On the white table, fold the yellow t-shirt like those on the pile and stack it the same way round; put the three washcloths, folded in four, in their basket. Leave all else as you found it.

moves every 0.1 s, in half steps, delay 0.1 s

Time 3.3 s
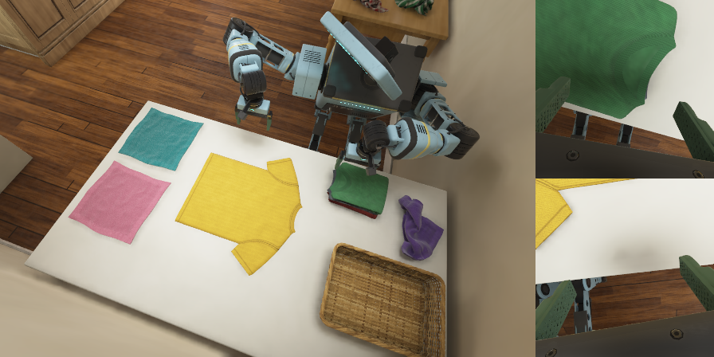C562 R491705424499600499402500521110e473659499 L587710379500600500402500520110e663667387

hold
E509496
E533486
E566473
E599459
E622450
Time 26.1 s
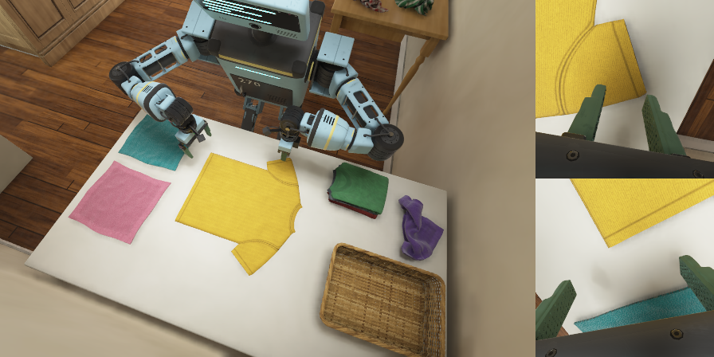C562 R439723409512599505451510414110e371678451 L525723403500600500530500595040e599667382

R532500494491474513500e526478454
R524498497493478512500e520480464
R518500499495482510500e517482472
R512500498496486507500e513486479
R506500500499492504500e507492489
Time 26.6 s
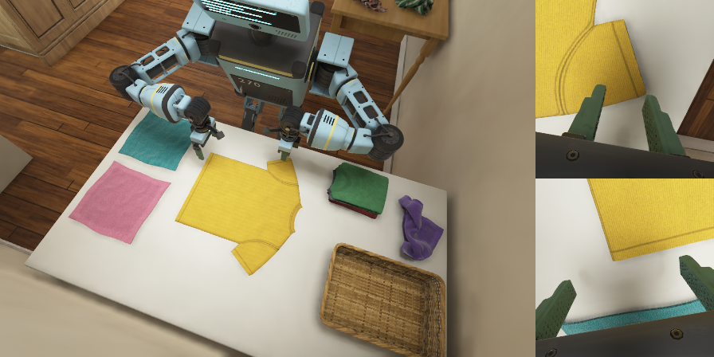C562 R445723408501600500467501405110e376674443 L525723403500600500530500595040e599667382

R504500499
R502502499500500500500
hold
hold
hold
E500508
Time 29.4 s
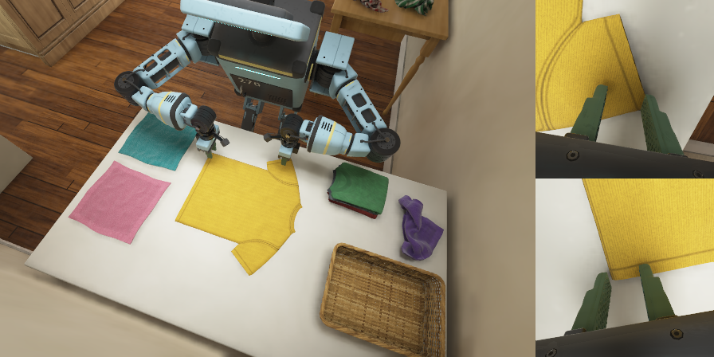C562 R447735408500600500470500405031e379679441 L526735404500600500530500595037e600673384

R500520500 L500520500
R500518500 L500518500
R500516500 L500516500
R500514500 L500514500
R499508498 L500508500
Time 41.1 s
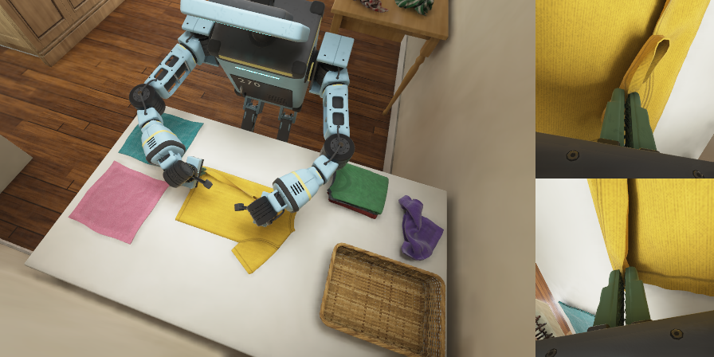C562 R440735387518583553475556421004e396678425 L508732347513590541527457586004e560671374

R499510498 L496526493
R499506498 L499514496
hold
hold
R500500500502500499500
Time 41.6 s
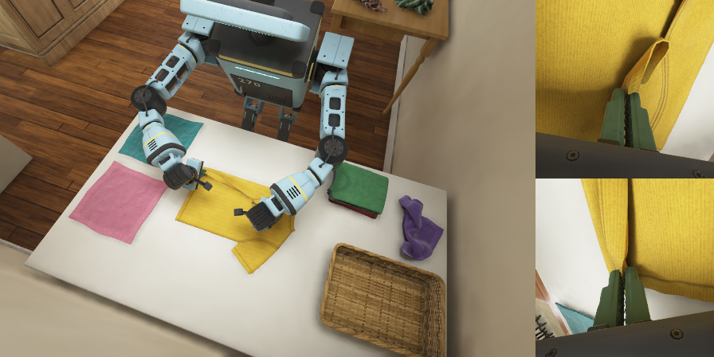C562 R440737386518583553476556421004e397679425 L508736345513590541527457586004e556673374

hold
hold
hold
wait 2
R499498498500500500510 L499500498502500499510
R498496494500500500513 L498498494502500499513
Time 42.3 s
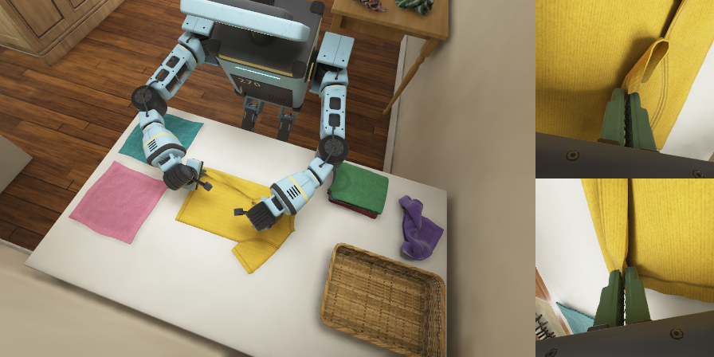C562 R440737386518582553476556421004e397679425 L508736345513590541527457586006e556673374

R498496494 L496498495500500500500
R498496494500500500506 L496496495498500501507
R498496494 L498496492
R498496494500500500507 L498496492500500500506
R498496494 L498498494
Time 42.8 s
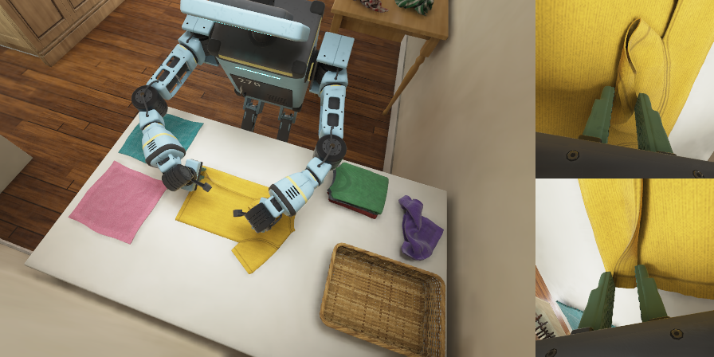C562 R439736385518583553476556421023e398678424 L507735344513590541527457586024e554673374

R498496494 L498498494
L499498496
hold
R500500500
hold
hold
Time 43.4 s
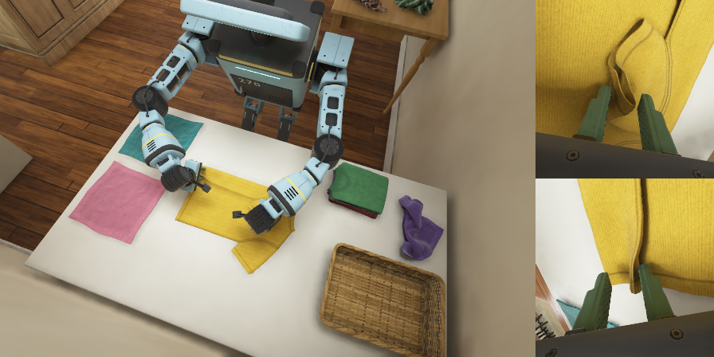C562 R439735384518583553476556421030e399678424 L507735343513590541527457586030e553672374

hold
R497500490494500502500 L497500490494500502503
R494502479487500504500 L494500481489500504504
R492500475483500507500 L493500477487500504500
R492500473483500507500 L490500476485500505500
R491500471481500508500 L490500474483500505500
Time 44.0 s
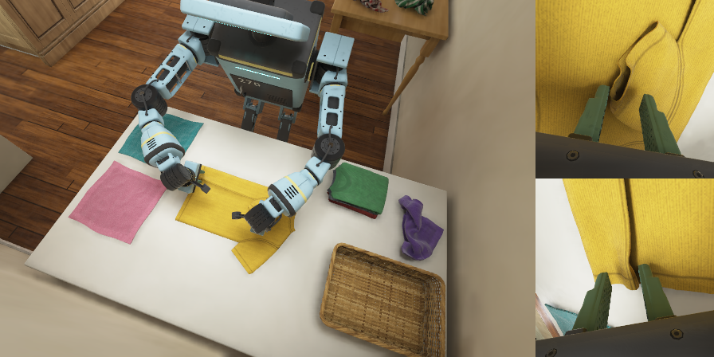C562 R438735379515589544474547415030e399676424 L505735338511594533528466590034e553671374

R491498471480500508500 L492500473481500506500
R492494473479500506500 L492496475483500505500
R492492473479500506500 L493492477485500507503
R492486473477500507500e487478504 L494488479485500507500
R492482473477500507500 L494482481485500505500
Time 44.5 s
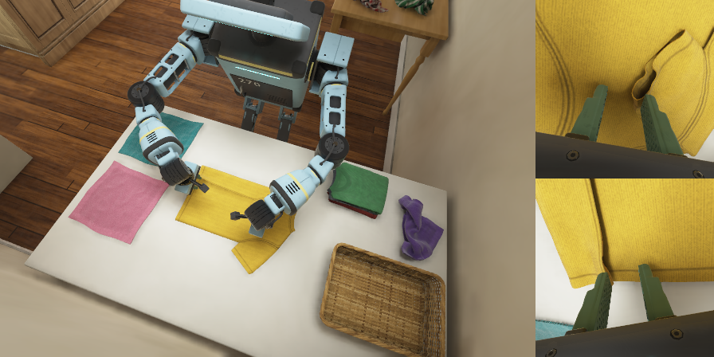C562 R435734372509596528471529409030e397674424 L503734332506598519530480593037e556670374

R492476475477500507500 L494476481485500505500
R493474477479502506500 L495474483487500504500e514478498
R494472479481502506500 L495472485487500504500
R493472483483500505500 L494472487489500504500
R496474487485498505500 L496472489490500503500
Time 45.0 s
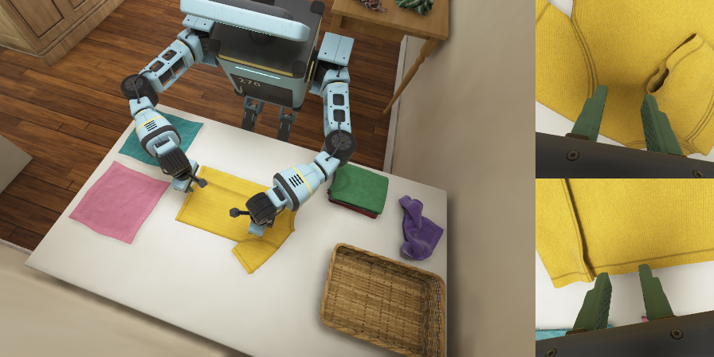C562 R433727365503600508470509405030e393668426 L502727327502600505530494595037e560665373

R496476487485500505500 L498474492490500503500
R498484492 L499484496
hold
hold
hold
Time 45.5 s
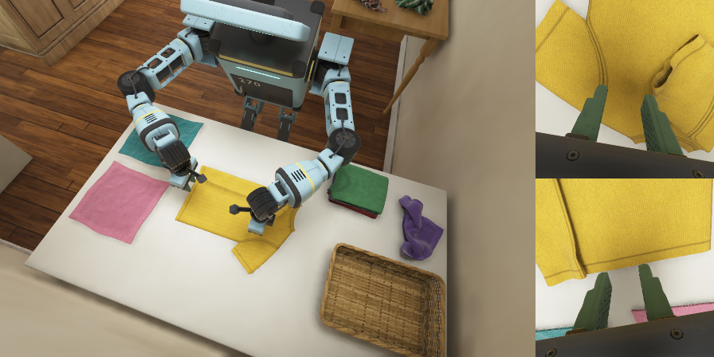C562 R433722363500600500470500405030e391665427 L501723326500600500530500595037e562663373

B504500500
B517499500
B532497500
B544496499
B547496499
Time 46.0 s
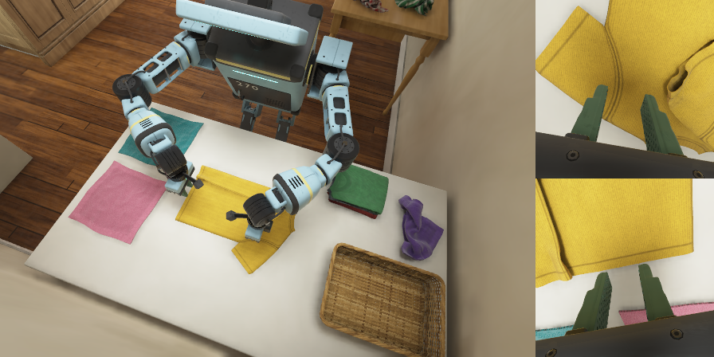C562 R428722352500600500470500405030e386665416 L497723315500600500530500595037e557663362

B540497499
B524498500
hold
hold
hold
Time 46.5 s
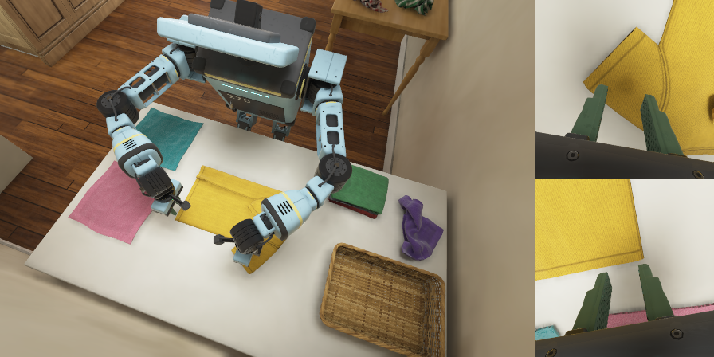C562 R423723341500600500470500405030e382665405 L492723303500600501531499595037e552663351

hold
hold
hold
hold
hold
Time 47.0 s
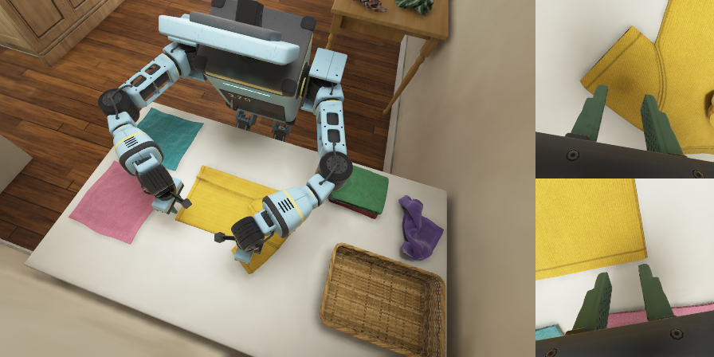C562 R424723342500600500470500405030e382665406 L492723304500600500531500595037e553663351

hold
R499506498 L500506494
R501512496 L499510490
R501516496 L498514488
R501518496 L498516486
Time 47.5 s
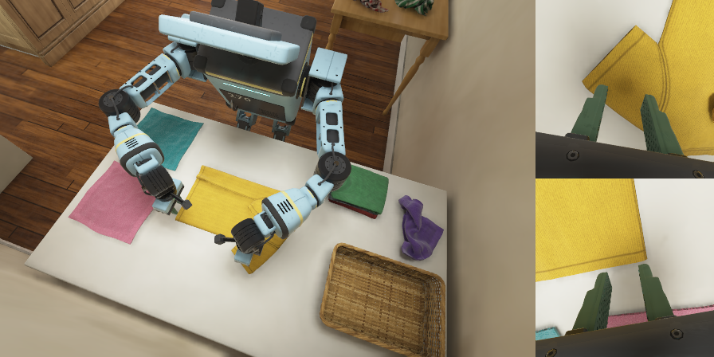C562 R424724341500600500470500405030e382666405 L492724303500600501530499595037e552664351

R500520494 L498518486
R500520494 L498518486
R501522496 L498520486
R501522496 L498522488
R501522496 L499522490
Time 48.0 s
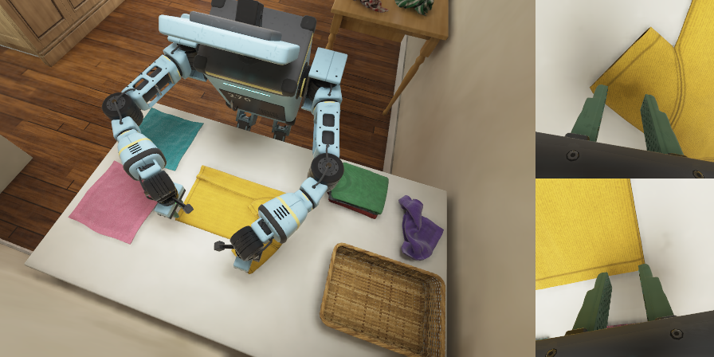C562 R424730340500600500470500405030e384669405 L492729299500600501531499595037e548666352

R501522496 L499522490
R501524497 L500522492
R501524497 L500522494
R499522498 L499520496
R500520500 L499520496
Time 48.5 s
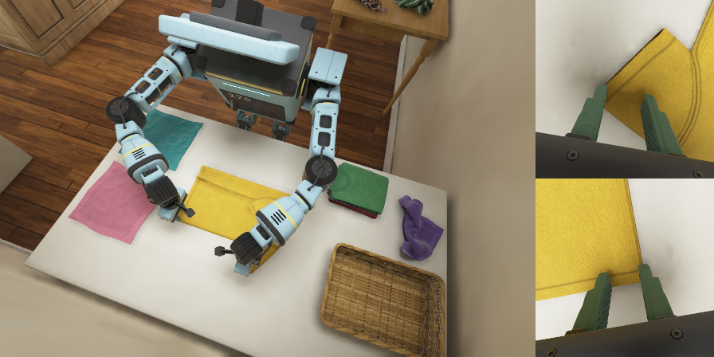C562 R424736339500600500470500405030e385672404 L492735297500600501531499595037e544670352

R500520500 L499520498
R499518498 L500520500
R499516498 L500518500
R500514500 L500516500
hold
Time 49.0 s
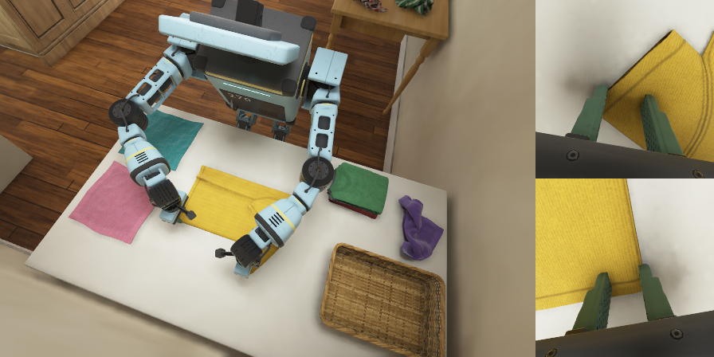C562 R424741339500600500470500405030e386675404 L492741297500600500531500595037e542673353

L500504500500498500497
R500504500
L500504500500500500490
hold
L500504500500500500509
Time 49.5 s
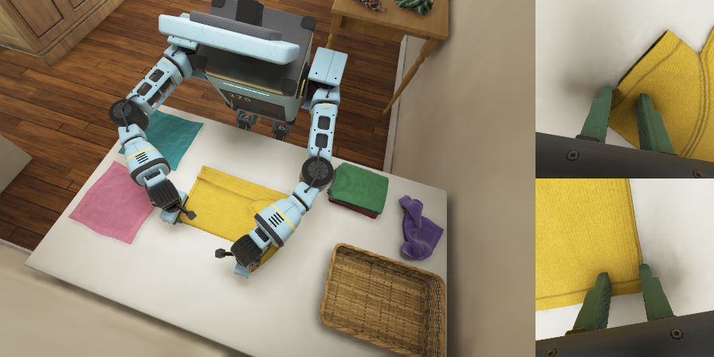C562 R424741339500600500470500405030e386675404 L492741296500600500530500595026e542673353

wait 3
R500506500 L502506499
R500508500 L502508499
hold
L500508500
hold
hold
R501508504500500500496 L503506501500500500495
R502506506500500500490 L504506505500500500490
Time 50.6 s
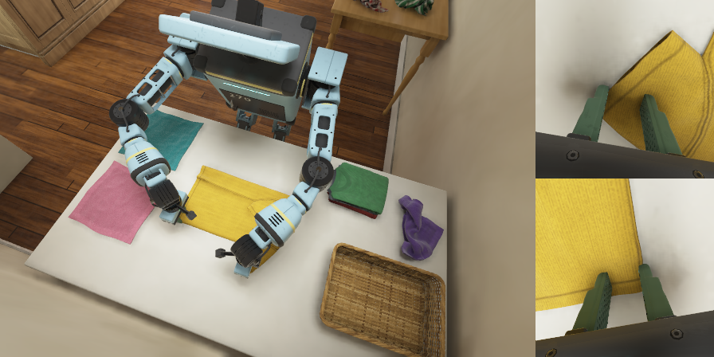C562 R424741339500600500470500405030e386675404 L491741297500600500530500595035e542673353

R502506506 L502506508
R502506506500500500495 L502506508502500499493
R502506508 L502506508
R500506506500500500495 L504506507500500500493
R500506506 L504506507
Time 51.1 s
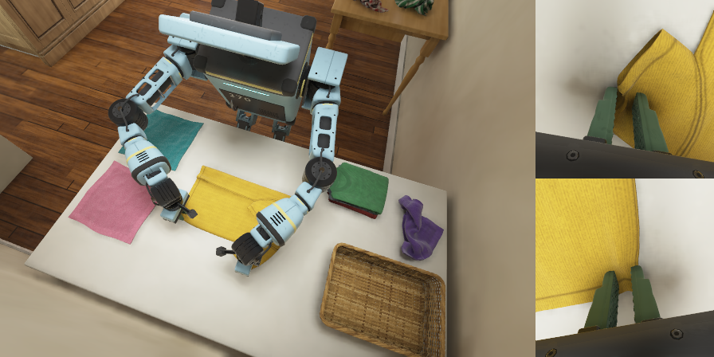C562 R425741340500600500470500405015e385675405 L492741298500600500530500595018e545673353

R500508506502500499497 L504506507502500499496
R502506508e498496501 L502506508
R500506506 L502506508
hold
R501506504
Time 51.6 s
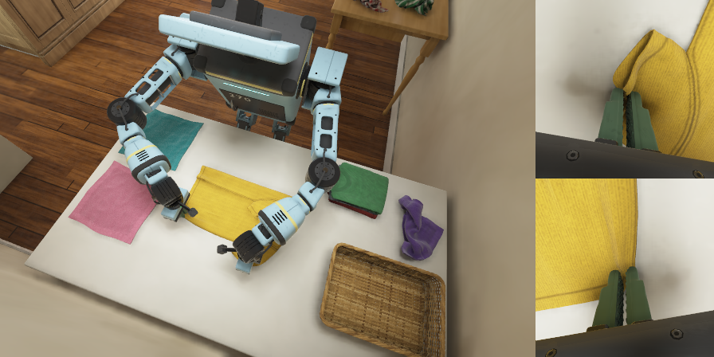C562 R425741341500600500470500405005e384675405 L492741300500600500530500595006e547673352

hold
R501506502500500500495 L503506501500500500495
hold
hold
hold
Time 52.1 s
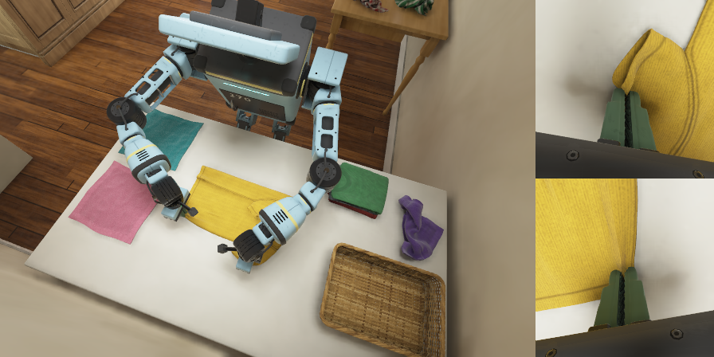C562 R425741342500600500470500405003e384675406 L493741300499600500530501595004e548673352

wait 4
R499504503 L501496504
R499500503 L502486508e509484495
R501496504 L505476509
R501492504496500501500 L505470511498500501500
R501488504492500502500 L505468515494500502500
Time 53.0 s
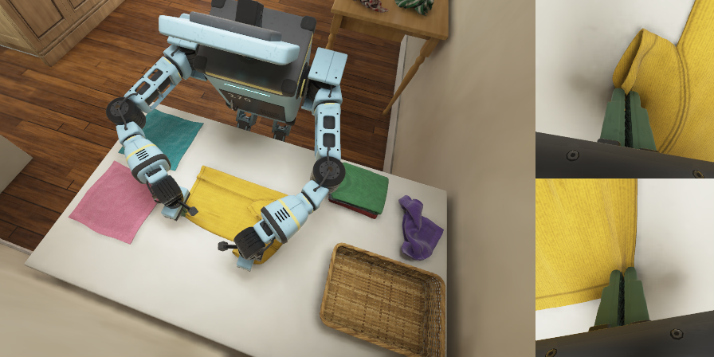C562 R425740342500600499470499405003e383674406 L493737302499600499530501595004e552670352

R500488506490500503500 L505468517490500503500
R500488508489500504500 L506468521490500503500
R502486508489500504500 L510468526490500503500
R500486508489502504500 L512468532489500504500
R503488510487502504500 L511470534489500504500
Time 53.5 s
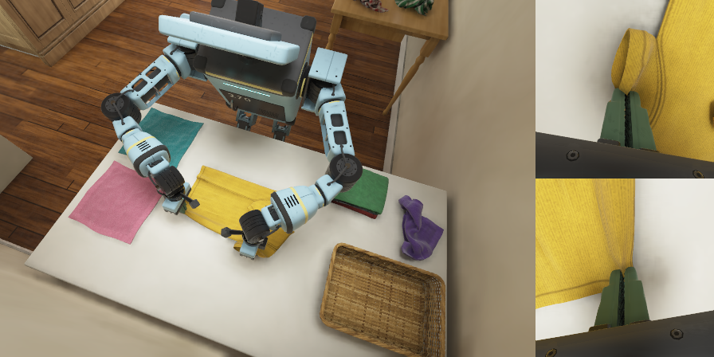C562 R426737344497599490470489405003e380673408 L495729308497599490530510595003e561666352

R502490512487500504500 L512474538489500504500
R504490511487500504500 L515476541489500504500
R504490513487500504500 L516478545489500504500
R504492513485500507500 L517484547489500504500e541486510
R502494514485500505500 L515490550487500504500
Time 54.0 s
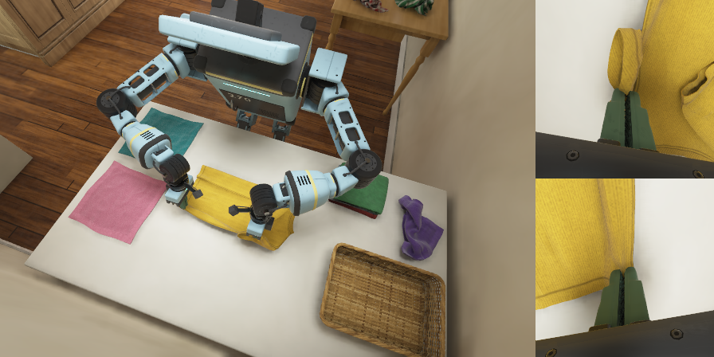C562 R427734347493597477471476407003e376672412 L499722319493598479529522593003e574663354

R502496514487500504500e487494512 L515494550487500504500
R503498516487500504500e490492509 L515498548487500504500
R504498513485500505500e490498509 L517504547489500504500
R504500513485500505500 L516512545489500504500
R504502511487500504500 L513514542489500504500
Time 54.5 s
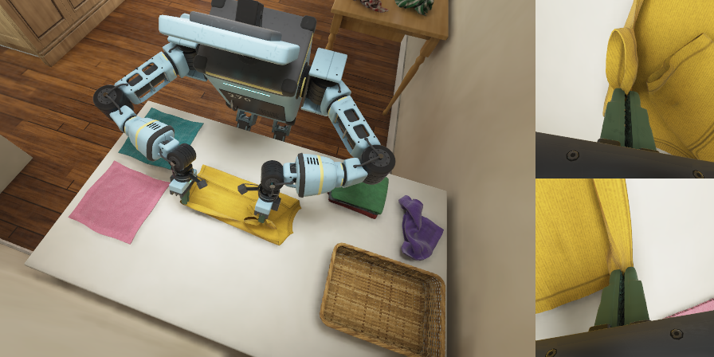C562 R428733351489593464472462412003e372671415 L503721332489594467528535589003e584662357

R502504512487500504500 L512518538489500504500
R501506510487500504500 L513522536489500504500
R502506508487500504500 L509524531489500504500
R502508508489500504500 L508526527489500504500
R502508508489500504500 L507526523489500504500
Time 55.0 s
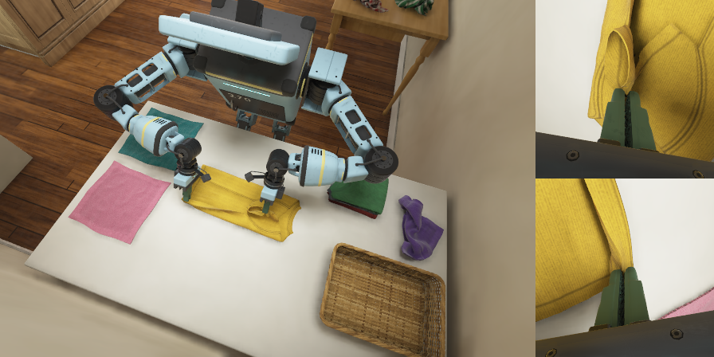C562 R429734354486587453474451417002e371673417 L506726342486589457527546585003e590666360

R502508506489500504500 L508528519490500503500
R501508504490500503500 L505526515492498502500
R501508504 L504526513
R501508504498500501500 L503524510497500499500e500510500
R501506502 L502522506e497506499
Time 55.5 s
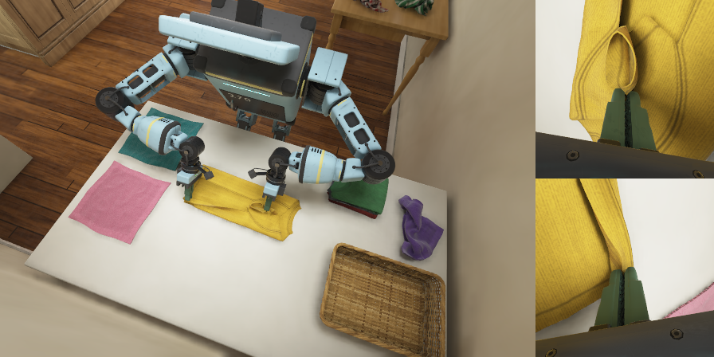C562 R429736356484583446475444421002e370676418 L508733347484586451525552582003e591672361

R500504500 L501514504
hold
L500500500
hold
L500500500
R501500504 L502500506
R502500508 L504500511
R503500510 L505500515
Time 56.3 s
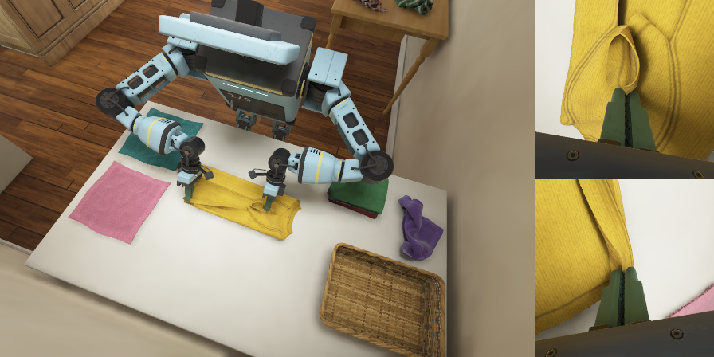C562 R429737356484583446475444421002e370676419 L508736348485585450526552581003e591673361

R503502510 L505500515
R501502510 L507500517
R502500512 L507500517
R504500511 L506500519
R503500510 L505500517
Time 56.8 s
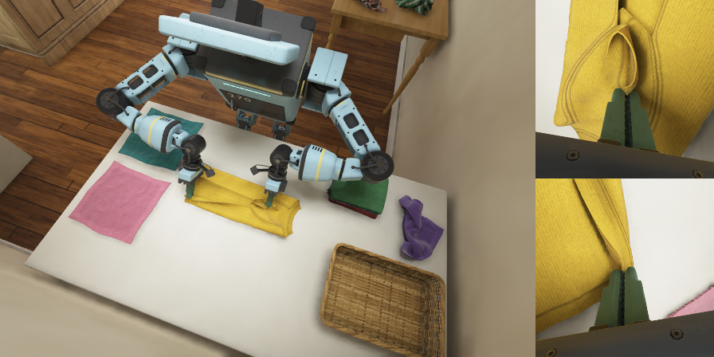C562 R430737359484583446475444421002e370677419 L509736352485585450526552581003e591674362

R503500510 L505500515
R502500508 L504500511
L502502508
hold
L500500500
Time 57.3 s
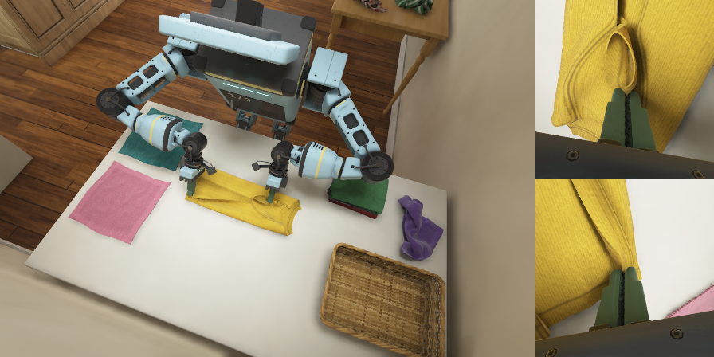C562 R431737361484583446475444421002e370677419 L510736356485585450526552581003e592675362

hold
hold
L498500494
R501500502 L496500489
L496500487
R501500504500500500510 L496500489498500501510
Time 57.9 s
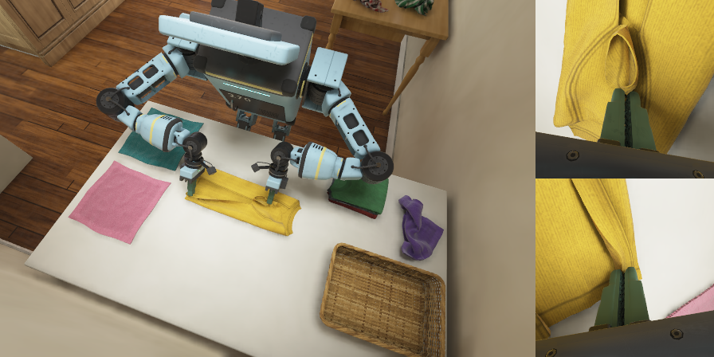C562 R431737361484583446475444421002e370677419 L510736355485586451526552582003e592675362

R502498506500500500509 L498498494498500501508
R500496508500500500512 L501496504500500500509
R500496506 L502494508
R502496506500500500509 L502496508500500500512
R504494507 L502496506
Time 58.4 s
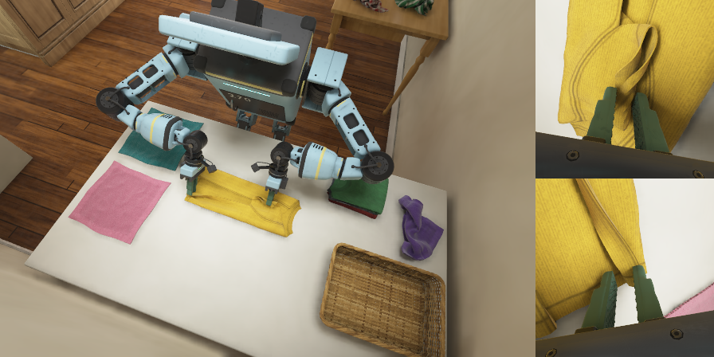C562 R431736363484583446475444421027e370677420 L510735355484585450526552581027e592674362

R502494508500500500507 L502496506500500500507
R502496506 L502496508
R502496508 L503496510
R505498511506500498500 L504498511506500498500e501490497
R507500515511500496500 L505500515511500496500
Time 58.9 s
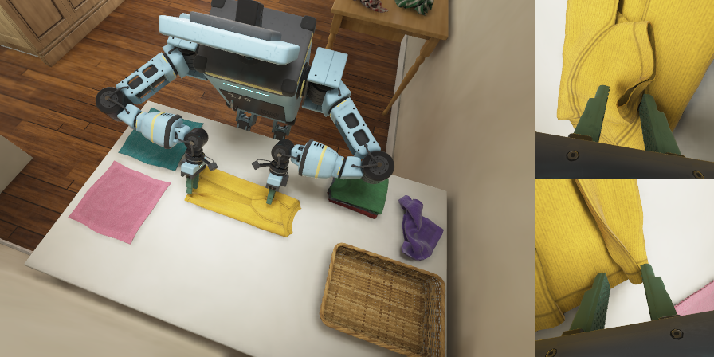C562 R432735365484583447475444421034e370677420 L511734357485585450526552581034e592674362

R508502519515500495500 L506502519515500495500
R506500521518500497500 L506502521517500495503
R507500523520500496500e501486496 L506500521517500495500
R506500525521500494500 L506498521519500494500
R506498527521500494500 L506498521519500494500
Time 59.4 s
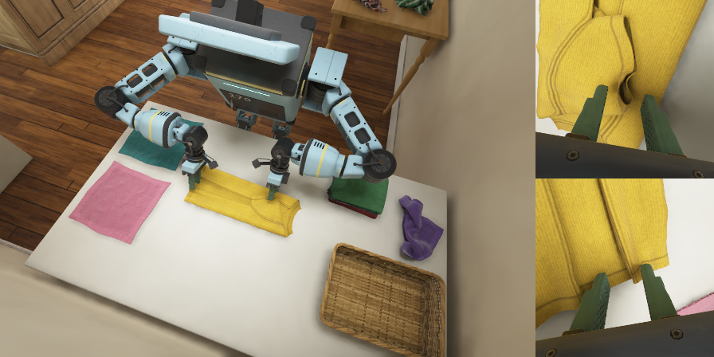C562 R434735370488591461473459413034e370675419 L512734362489593464528538588037e592672362

R504494528523500493500 L506496521519500494500
R501486529523500493500 L506490519521500494500
R497480530524500495500 L507484517521500494500
R495472531522500495500 L505476517519502494500
R492468530521500494500 L505470515519500494500
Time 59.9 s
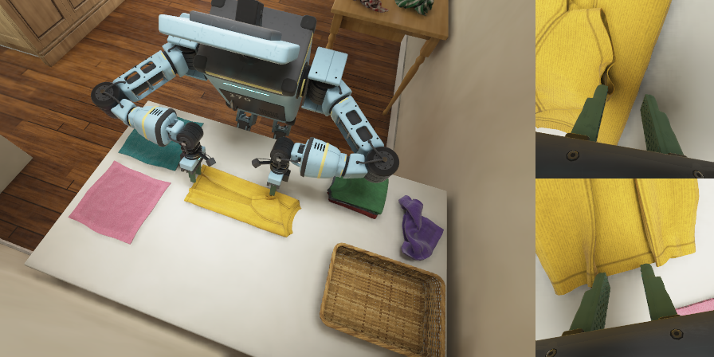C562 R434731379494598482470482406034e368671420 L514730368495599484530517594037e592668362

R490466530519500494500 L504466513519500494500
R489464526519500494500 L504464511517500495500
R489464524517500495500 L504466507515500495500
R490470522513500496500 L504472505513500496500
R494482514508500498500 L501482504
